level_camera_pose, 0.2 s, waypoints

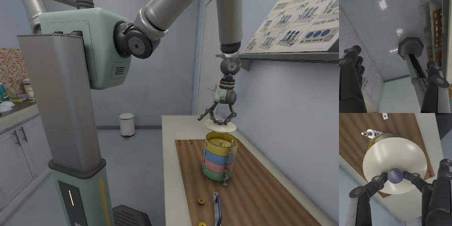R 232 266 630, -3 100 2, -93 -3 36, 26, tips 0 -23 145, 23 89 140, 0 21 146, -23 86 142. L -544 -4 1180, 0 100 0, 94 0 -34, 126, tips 0 76 145, 23 -74 147, 0 -74 147, -23 -74 147. Base. Camera 1367, 1 35 94, 100 -2 0
R558566408497600502407497536026t500500500i500500500m500500500r500500500 L364499545500600500594500466126t500500500i500500500m500500500r500500500 B500500500

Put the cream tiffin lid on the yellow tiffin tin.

R561568404498600502407497536011t500513496i500501500m500480492r500503498
